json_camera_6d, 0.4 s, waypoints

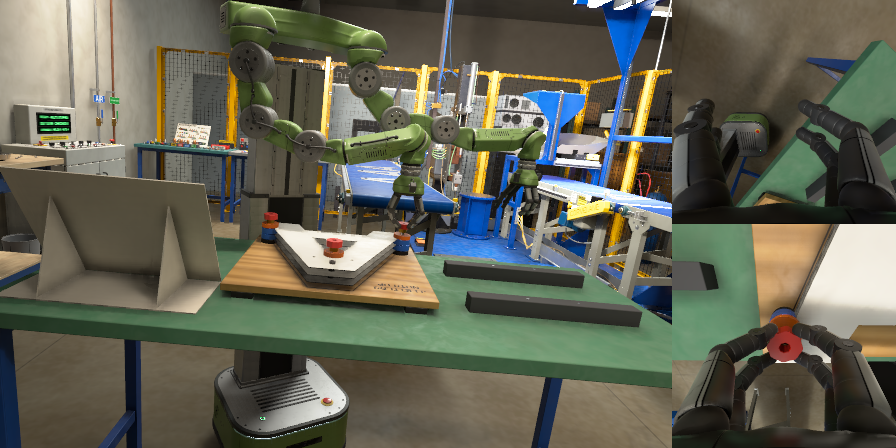R 207 -1 1361, -9 97 22, -100 -9 -3, 15, tips 19 -14 146, 18 17 146, -18 18 146, -18 -16 146. L 654 -47 1592, -8 97 21, 48 22 -85, 91, tips 19 23 146, 18 -84 143, -18 -84 142, -18 23 146. Base. Camera 402, 8 -97 -21
{"right": {"position": [0.207, -0.001, 1.361], "rotation": [0.011, 0.218, -0.976, -0.996, -0.086, -0.030], "gripper": 0.015, "thumb": [0.019, -0.014, 0.146], "index": [0.018, 0.017, 0.146], "middle": [-0.018, 0.018, 0.146], "ring": [-0.018, -0.016, 0.146]}, "left": {"position": [0.654, -0.047, 1.592], "rotation": [0.872, -0.029, 0.489, 0.482, 0.223, -0.847], "gripper": 0.091, "thumb": [0.019, 0.023, 0.146], "index": [0.018, -0.084, 0.143], "middle": [-0.018, -0.084, 0.142], "ring": [-0.018, 0.023, 0.146]}, "base": [0.000, 0.000, 0.000]}

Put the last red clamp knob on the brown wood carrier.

{"right": {"position": [0.208, -0.001, 1.361], "rotation": [0.019, 0.219, -0.975, -0.996, -0.082, -0.038], "gripper": 0.022, "thumb": [0.019, -0.018, 0.146], "index": [0.018, 0.022, 0.146], "middle": [-0.018, 0.022, 0.146], "ring": [-0.018, -0.020, 0.146]}, "left": {"position": [0.654, -0.047, 1.592], "rotation": [0.872, -0.029, 0.489, 0.482, 0.223, -0.847], "gripper": 0.091, "thumb": [0.019, 0.023, 0.146], "index": [0.018, -0.083, 0.143], "middle": [-0.018, -0.084, 0.142], "ring": [-0.018, 0.024, 0.146]}, "base": [0.000, 0.000, 0.000]}
